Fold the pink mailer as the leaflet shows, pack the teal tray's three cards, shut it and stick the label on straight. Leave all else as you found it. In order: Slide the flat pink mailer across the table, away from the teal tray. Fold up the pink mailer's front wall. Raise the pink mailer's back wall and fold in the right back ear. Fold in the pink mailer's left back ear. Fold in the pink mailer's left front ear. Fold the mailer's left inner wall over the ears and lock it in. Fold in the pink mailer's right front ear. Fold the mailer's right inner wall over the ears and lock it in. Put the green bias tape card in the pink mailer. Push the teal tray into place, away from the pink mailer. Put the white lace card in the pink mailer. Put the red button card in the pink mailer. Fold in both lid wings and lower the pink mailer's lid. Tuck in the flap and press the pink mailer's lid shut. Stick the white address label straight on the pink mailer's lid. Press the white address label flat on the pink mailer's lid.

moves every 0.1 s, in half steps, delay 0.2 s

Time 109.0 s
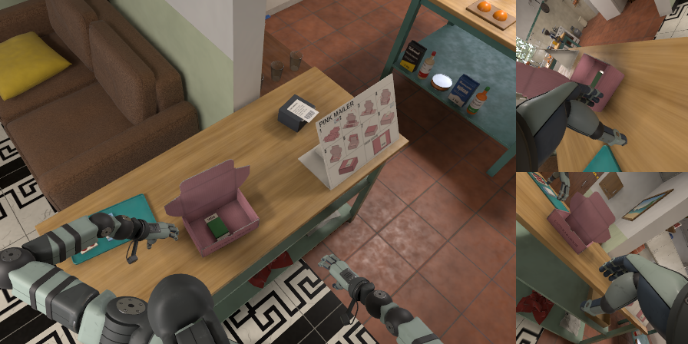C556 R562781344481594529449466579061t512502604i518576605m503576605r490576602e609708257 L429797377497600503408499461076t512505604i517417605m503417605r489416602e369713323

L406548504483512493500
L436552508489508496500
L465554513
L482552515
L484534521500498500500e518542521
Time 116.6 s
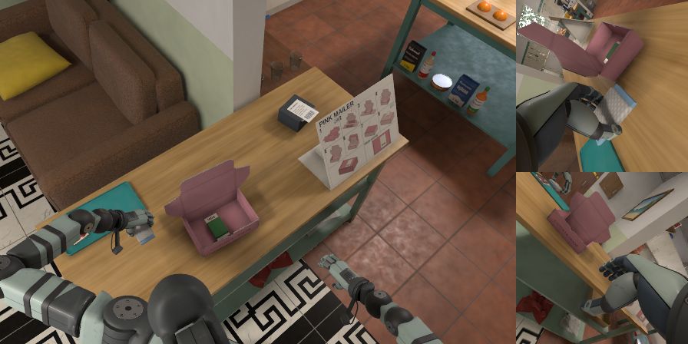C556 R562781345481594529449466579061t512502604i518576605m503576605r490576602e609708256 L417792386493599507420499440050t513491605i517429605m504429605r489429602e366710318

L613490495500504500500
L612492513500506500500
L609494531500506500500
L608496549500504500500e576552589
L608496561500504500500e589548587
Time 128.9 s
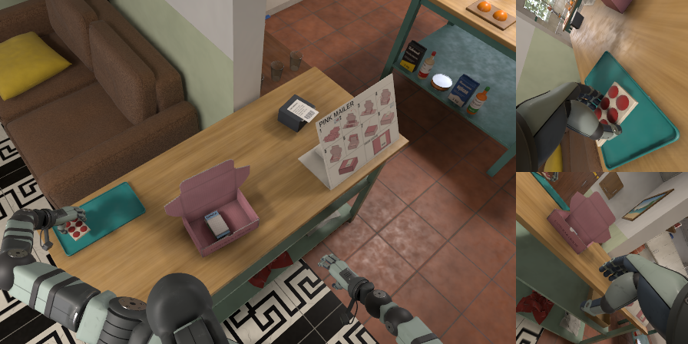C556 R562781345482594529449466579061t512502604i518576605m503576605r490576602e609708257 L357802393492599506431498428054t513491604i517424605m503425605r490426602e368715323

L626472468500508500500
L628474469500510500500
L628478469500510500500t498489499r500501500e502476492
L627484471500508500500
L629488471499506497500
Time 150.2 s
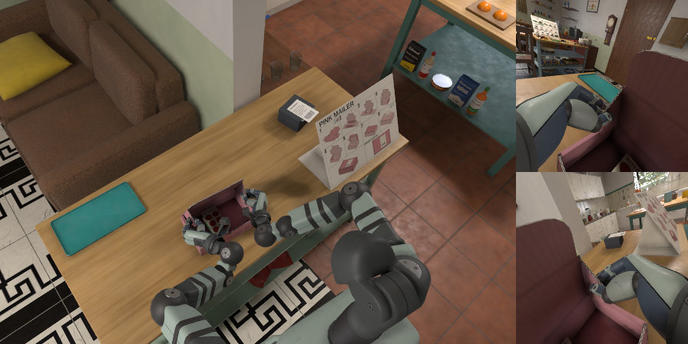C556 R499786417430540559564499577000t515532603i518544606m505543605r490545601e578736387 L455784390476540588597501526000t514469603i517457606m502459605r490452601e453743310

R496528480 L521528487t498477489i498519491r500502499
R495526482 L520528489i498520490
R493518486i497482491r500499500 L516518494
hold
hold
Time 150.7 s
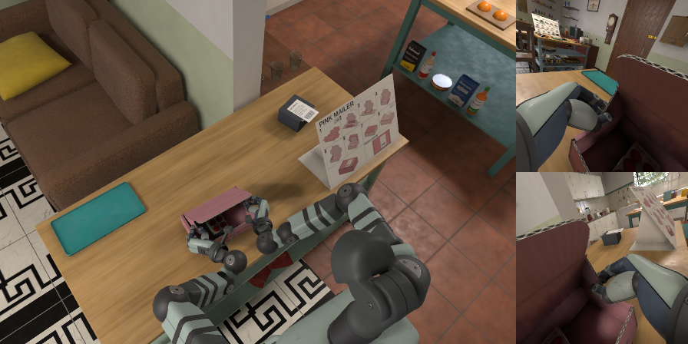C556 R500793414430540559564499577000t515532603i519544606m507543605r490544601e575737386 L458790386476540588597501525000t513469603i518456606m502460605r490454601e454743312

L510502502
Rt498516493i498485493m497491495r500499500
R494502495498492499500t499506498i499495498m498497498 L506502501
R499500497t500499500i501500500m501500500r500501500 L503502499
R503500499498492499500i503501500m502501500 L502500496t498477489i497521489
R505496502t500499500m502501500r500502500 L502500496
R507496503500494500500t500499500i500500499m501501500r500502500 L502500496
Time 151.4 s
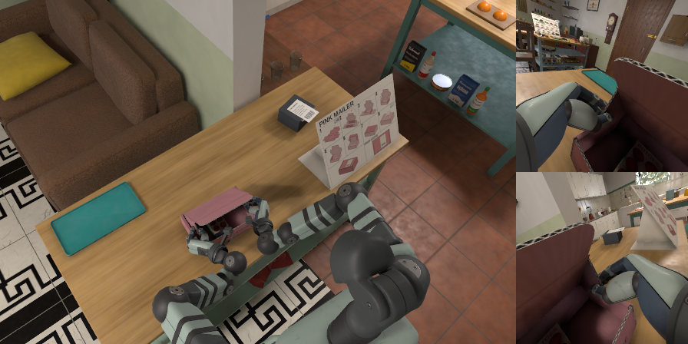C556 R500793414429540557562499578001t514531603i517546606m506544605r490542601e575737387 L458791386477541588597500525000t513469603i518457606m502460604r490455601e454743311

R508494501500494500500t499497500i500504499m500505500r500506500 L501500494
R517494486t499493500i500510499m499508500r500509501
R528496471t499493501i500512499m498508500r500509501
R536496464i499507500m497506500r500507501
R536496468500496500500t499498501i499502501
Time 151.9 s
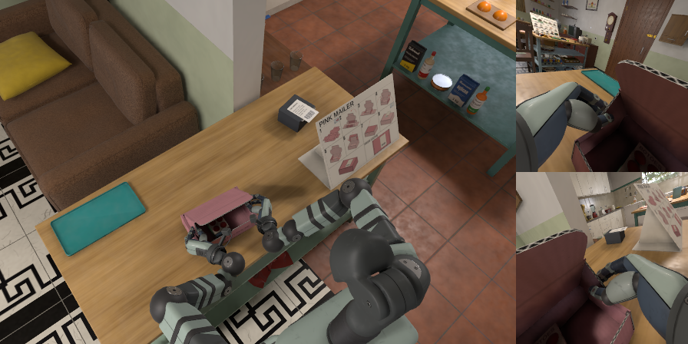C556 R503792413427541554559500581010t514527604i519550605m508549606r490549601e578733388 L457790386478541589597500524000t512470603i518459605m502460604r490455600e453742311

R543494487500484500500t499496501i499502501m498505500r500505500
R551492508499470497500t499499500i500499500m498502500r500502500
R552490521497464497500t500496500i500503500m499504500r500505500
R543490526493466497500t500494500i500506500m499506500r500507500
R536490532491470496500t500490500i500510500m500509500r500510500
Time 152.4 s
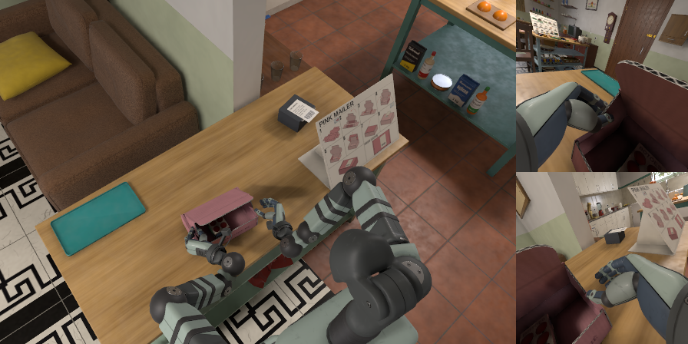C556 R514791408421541545549500587024t513521605i518558606m504557606r490557602e577719390 L457790386478541589597500524000t512470603i518459605m502460604r490455600e453742311

R515478544483472494500t500489500i500511500m500511500r500511500e436426462
R492464558473470492500t500488500i500511500m500512500r500511500
R470462561465472491500t500488500i500511500m500512500r500511500 Lt499475488
R454468558460474491500t500488500i500511500m500512500r500511500
R436480550459476488500t500488500i500511500m500511500r500511500 L503502497
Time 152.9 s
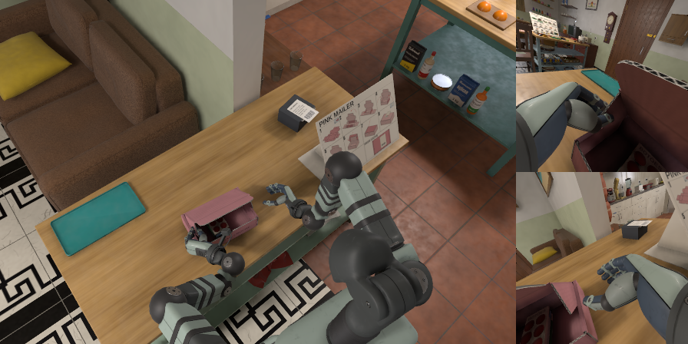C556 R518786418413548514522512597048t513509605i518570606m504570606r490570602e560693383 L457790386478541589597500524000t512470603i518459605m503460604r490455600e453742311

R423494540462476487500t500489498i500511499m500511499r500511500
R413510529466476487500t500492498i500509498m500509499
R407526522468476488500r500506500
R415530514474478490500m500503500
R428524509479482493500
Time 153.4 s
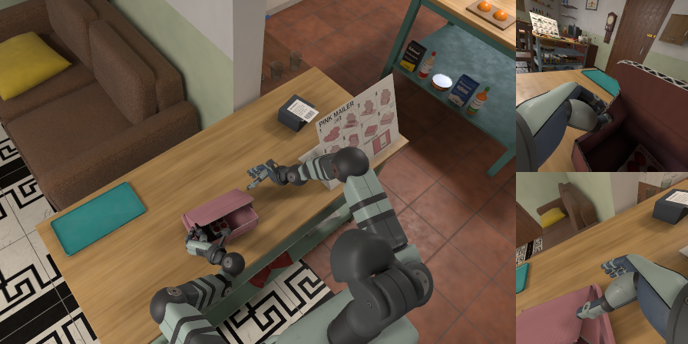C556 R501783430419554477504544590081t512492604i518587605m503587605r490587602e561691382 L457790386478541589597500524000t512470603i518459605m503460604r490455600e453742311

R435520508484484493500
R435520497485486493500e488608497
R431518482489490495500e476614480
R434514466492494499500e465582471
R433514444e462536472
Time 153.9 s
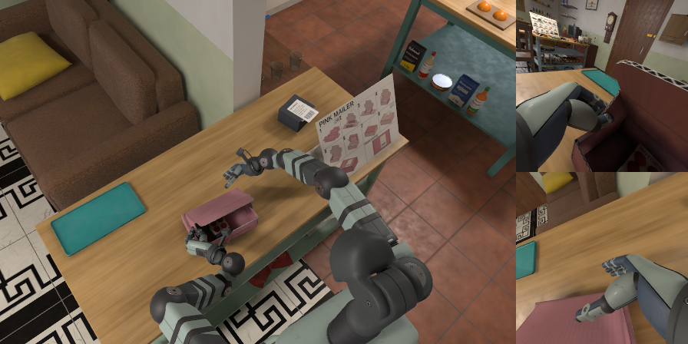C556 R481790432429553453493561579081t512490603i518590604m503590605r490590602e555716383 L457791386478541589597500524000t512470603i518459605m503460604r490455600e453742311

R437510439e463508475
R440512438e459508469
R459508455
hold
R500498496 Lm502508495
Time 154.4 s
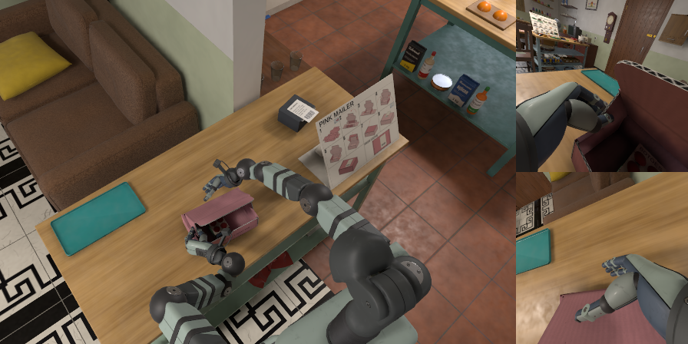C556 R463794420431551449492564576081t512490603i518590604m503590605r490590602e546725376 L457790386478541589597500524000t512470603i518459605m503460604r490455600e453742311

hold
hold
hold
Lm502509494
R506496496
R507496494 Li498519489m502508495
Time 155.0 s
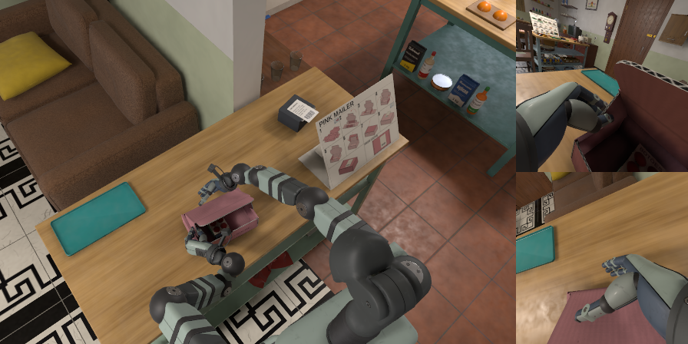C556 R461795418431551450492564577081t512490603i518590604m503590605r490590602e544726375 L457790386478541589597500524000t512470603i518459605m502460604r490455600e453742311

Lm500504498
hold
Li498518490m501507496
Lm501506497
hold
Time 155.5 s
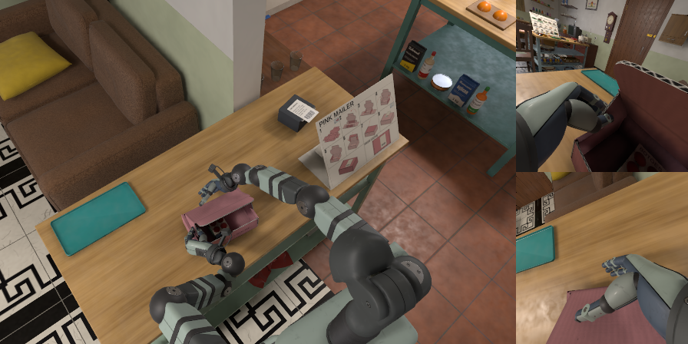C556 R461795418431551450492564577081t512490603i518590604m503590605r490590602e545724375 L457790386478541589597500524000t511470603i517459605m504460604r490455600e453742311

Li498519490m502508496
R504498495 Lt502467481i498523486m500507497r500502500
R511502490503502499500 Lt503465478i497525484m500508495
R517506486504504500500 Lt501477489i498516491m501506496r500501500
R520508485504504500500 L505500498500502500500t500496499i500503499m499502499r500499500
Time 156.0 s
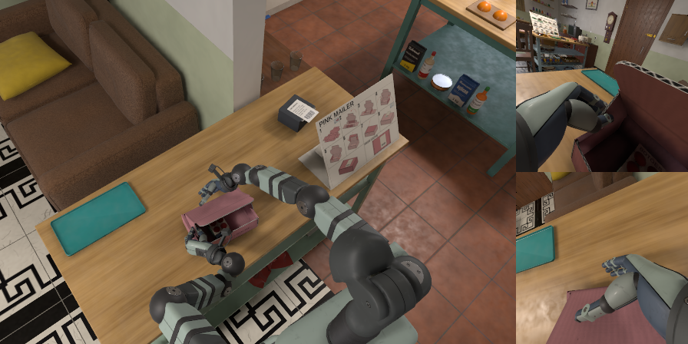C556 R461795417431551450492564577081t512490603i518590604m503590605r490590602e545724375 L457790386478541589597500524000t511470603i517460605m503460605r490455600e453742311

R518508488504504502500 L505500498500504500500t500501500i500499500m499500500r500498500
R511504494502502501500 L505500498500506500500t500501500i500499500m500499500r500497500
L507500499500506500500i500499500m500499500
L507500499500506500500t499501500m500498500r500498500
L510498493t499504500i500496500m500496500r500496500
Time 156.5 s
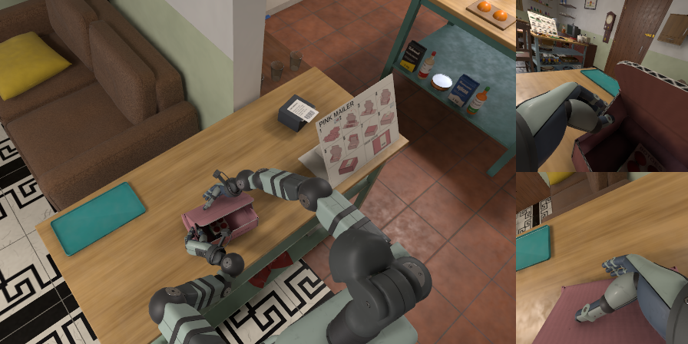C556 R465797415429553454494561579081t513490603i518590604m503590605r490590602e545716377 L457791386480541589597500522001t512472604i518458605m503459605r490455600e452742310

L516496474500502500500t500508500i500487499m500489500r500491501e492472507
L521494457i500483499m501487500r500491501
L520494450t501504500i500489499m501490500r500494501
L508494449500508500500t501500500i500498500m500496500
L477490448497526501500t501502501i500500501m500496501r500496501
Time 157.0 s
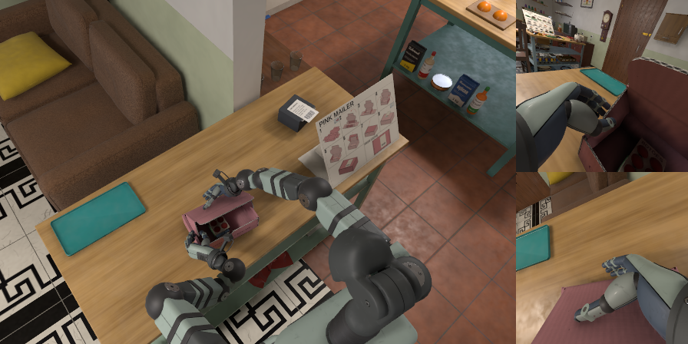C556 R465797415429553453494561579081t514489603i518590604m503590605r490590602e545716377 L460791381482541590598500519018t512478604i518447605m503449605r490446601e452736313

Rt498500500 L451486447495540502500t500506501i500496501m500493501r500493501e434438446
L446484449489546504500t500509500i500492500m500490500r500490500e421438421
L460478458483546508500t500511500i500490500m500489500r500489500e423438408
L483466475476542520500t500512500i500489500m500489500r500488500
Rt498501499 L505460489470536528500t500512500i500488500m500489500r500488500
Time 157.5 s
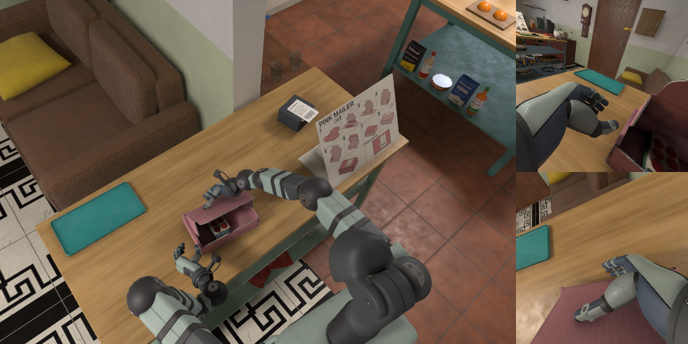C556 R465797415429553453494562579081t514489603i518590604m503590605r490590602e545716377 L453788369504545589600502495032t512484605i518439605m503439605r490438602e442719308

Rt498502500 L516456498468532532500t500512500i500488500m500489500r500489500
Rt498503500 L517456501467532534500t500512500i500489500m500489500r500489500
Rt498504501 L517458501466532533500t501512499i499491500m500488500r500490500e496440461
Rt498505501 L514458502465530535500t501508499i500492500m500488500r500490500e515428496
R503498497t498505501 L514456502463530538500i500493499e530422520
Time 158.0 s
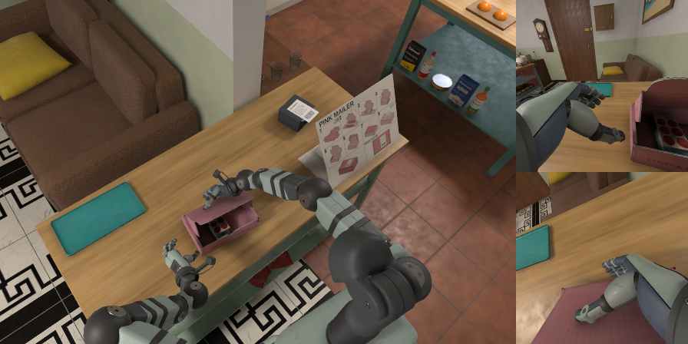C556 R465797415429553453494562579081t514490603i518590604m503590605r490590602e545716377 L453779366517569571590519460068t512502605i518421606m503422605r490420602e431702287

L518456504462532540500e540422529
Rt497502500 L518456504462532540500e549424533
Rt497501500 L522458505464530536500
L534464517471524531500
L551474534479518521500
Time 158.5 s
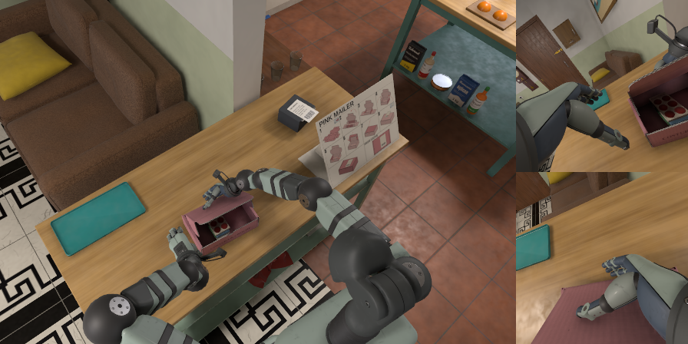C556 R465797415429553453494562579081t514494604i518590604m503590605r490590602e545716377 L457768366506591541565527429081t513510603i518412604m503410606r490410602e439683290

L567486550488510512500
L579494559
L585498564
L584500562
L560500542
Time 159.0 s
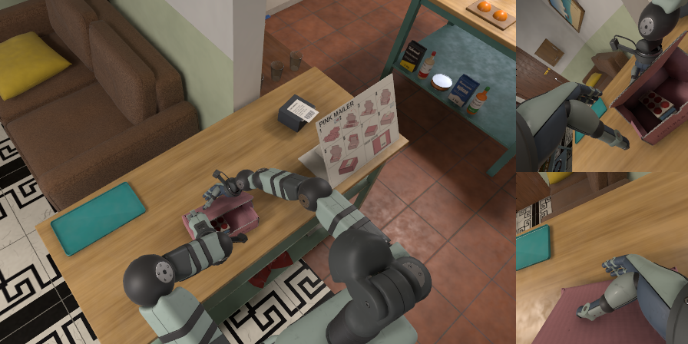C556 R465797415429553453494562579081t513494604i518590604m503590605r490590602e545716376 L471763376495597525550524417081t513510603i518411604m503410606r490410602e458673306

hold
L503498499
hold
Rt498500500
hold
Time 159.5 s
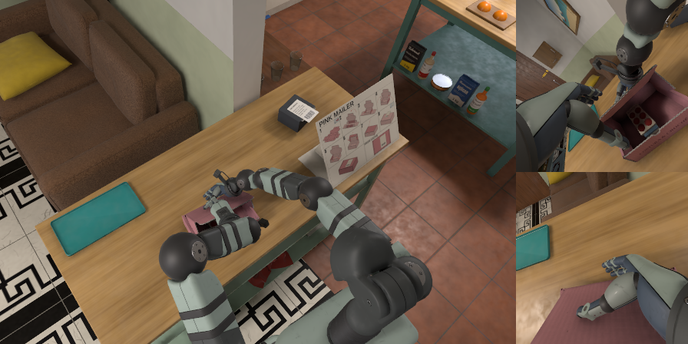C556 R465797415429553453494562579081t513494604i518590604m503590605r490590602e545716377 L483763385495597525551524417081t513510603i518411604m503410606r490410602e469674316

Rt499500500 L501498498
R502500496
hold
hold
hold
Rt499500499
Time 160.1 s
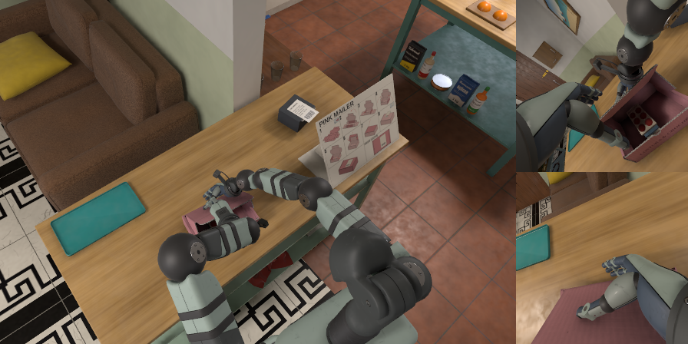C556 R465797415429553453494562579081t513494604i518590604m503590605r490590602e545716377 L483763385495597525550524417081t513510603i518411604m503410606r490410602e469674316

L503500497
Rt499500500 L523508502
L552518506e537524534
L568524509500498500500e551530543
L571526508
L557528495498498499500
L537530477495500498500
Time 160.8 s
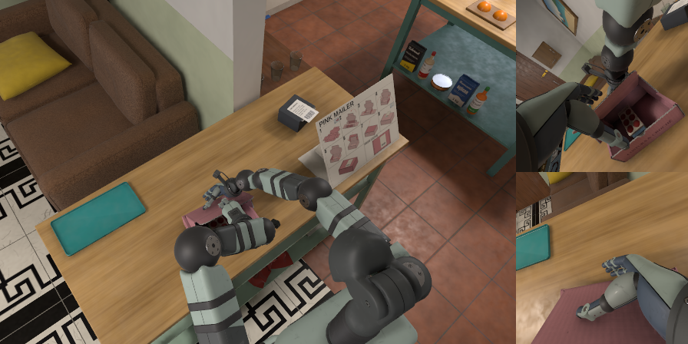C556 R465797415429553453494562579081t513494603i518590604m503590605r490590602e545716376 L493767387495597525551524418081t513510603i518411604m503410606r490410602e475677321

Rt499499500 L524534467492500494500m500501500
Rt500496500 L518536464490500493500
R500498496 L517538468490500493500
R503498493502498501500t501497500 L516540470490500493500m500502500
R505498489504496502500 L514544473490500493500
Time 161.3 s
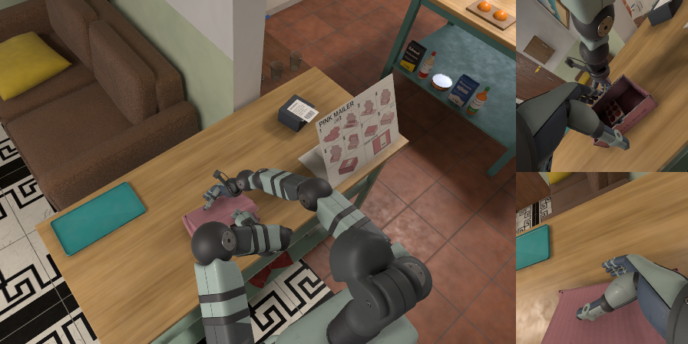C556 R465797415429553453494561579081t512491604i518590604m503590605r490590602e545716376 L501776381498598519552517417081t513510603i518411604m503409605r490410602e482682326

R507498490504496500500 L512544477488500492500
L511544481488500492500
L510546483490500493500
R500498496 L508556486491500496500
L505562489493500497500m500503501
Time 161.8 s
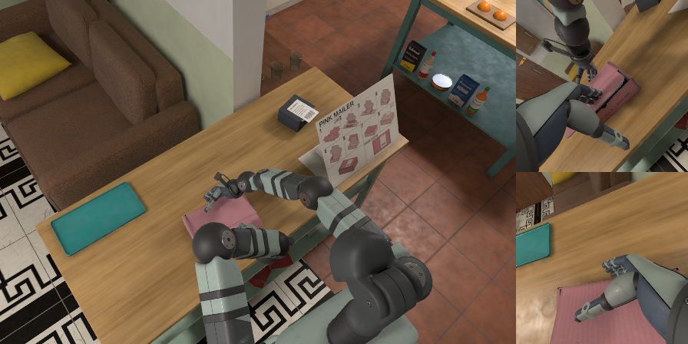C556 R466797414430554453492560580081t513490603i518590604m503590605r490590602e545714376 L505787375504599509553506415081t513510603i518411604m503409605r490410602e482689329

L503562493495500496500e491554511
L501556498e483558508
L496544505e480554504
L491536509e484542502
L487530514498500499500m500497500e485532500
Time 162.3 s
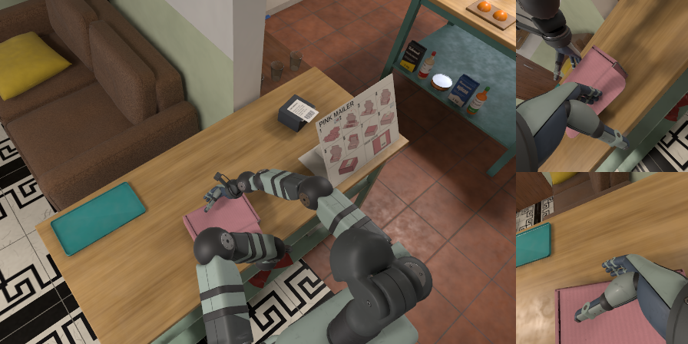C556 R466797414430554453492560580081t513490603i518590604m503590605r490590602e545714376 L506802374507600505553501415081t513510603i518411604m503414605r490410602e481701332

L486528518m500497500r499499500
Rr500499500 L487518514
L493508506i500497499m500497499r499497499
L510494478504500502500m500495499
L530478448508500506500i500495498m500494499r500495499e509512504
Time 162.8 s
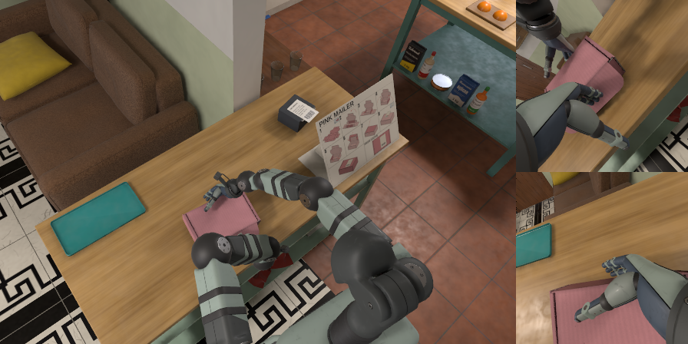C556 R466797414430554453492559580081t513490603i518590604m503590605r490590602e545715376 L504808376507600505553501415081t513510603i518414605m503414606r489413603e479708332

L533450445507500503500i500496499r500496499e504496502
R502496495 L527426459i500499500r500499500e505460498
Rr500501500 L512440477r500501500e506452496
L505474489i500501500m500501500r500502500e503474497
hold
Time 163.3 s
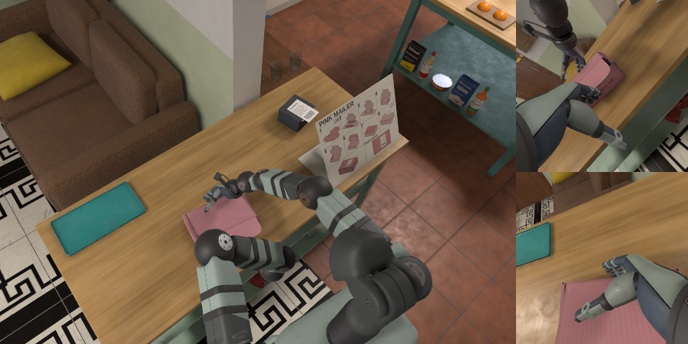C556 R466797414430554453492560580081t513490603i518590604m503590605r490589602e545714376 L510797367504599510553506415081t513510603i518410604m503409605r489408602e481705332

Lm500502500
hold
hold
hold
R500496496 L502498496
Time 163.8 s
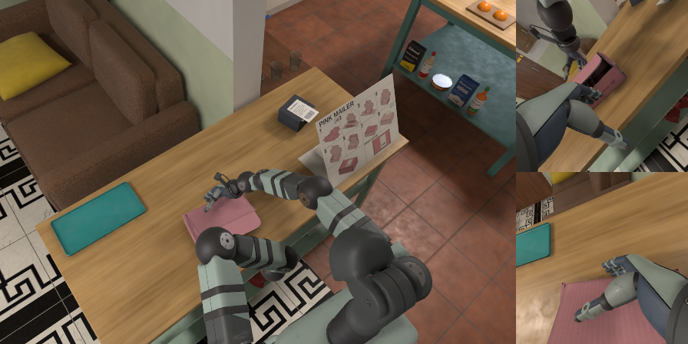C556 R466798414430554453492560580081t513490603i518590604m503590605r490590602e545714376 L510796367504599509553505415081t513510603i517414605m503410605r489410602e482702332

L502498496
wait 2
R502498496
hold
L499494497496500498500
R505498498500506500500 L494482499489502495500
R508498497500508500500 L488470503483504490500
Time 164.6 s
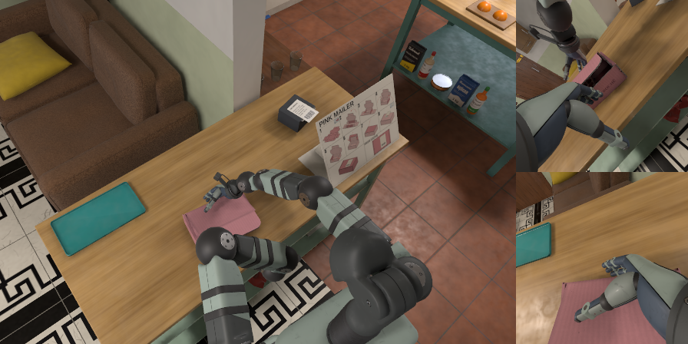C556 R466797413430554453492560580081t513490603i518590604m503590605r490590602e545714376 L510796366504599509553506415081t513510603i517414605m503410605r489410602e482702332

L486466502482506487500
L486470507483506488500
L484486517
L483504528500500500500
Rr499499500 L482520531506500505500
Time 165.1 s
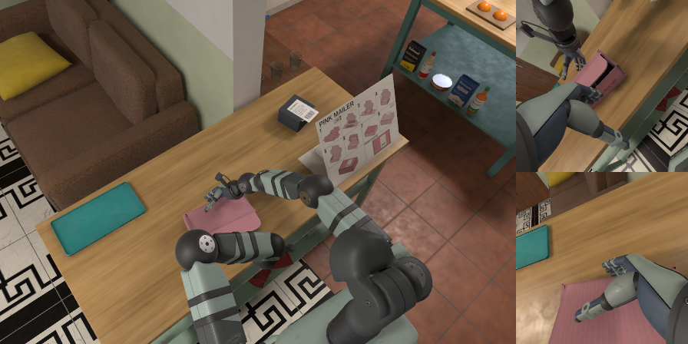C556 R467797414428554455495560580081t513490603i518590604m503590605r490590602e545712376 L508790367512599495550490414081t513510603i517414605m503410605r489410602e472695327

L479528537508500506500m500495499
Rr498496501 L477532538509500504500m500493499
R503502493r497496501 L476526540509500504500m500491499
Rr497496501 L476514540m500491498
Rr497496502 L478504534m500491498
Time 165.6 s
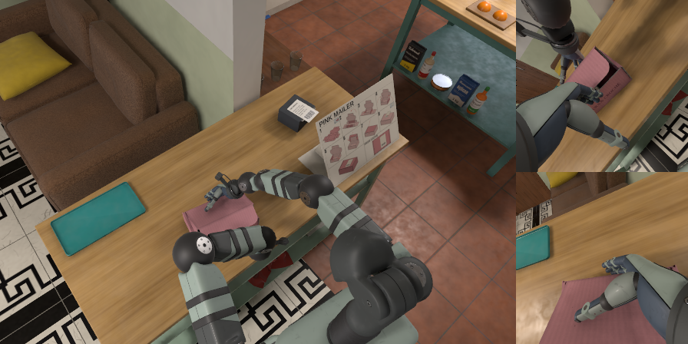C556 R467797414429554455494559580081t513489603i518590604m503590605r491592601e545713376 L503794376510599499549494413081t513510603i517414605m503416606r489410602e471699328

L487500518
Rt499500500r497497502 Lm500493498
hold
Rt498501500 Lm500495498
hold
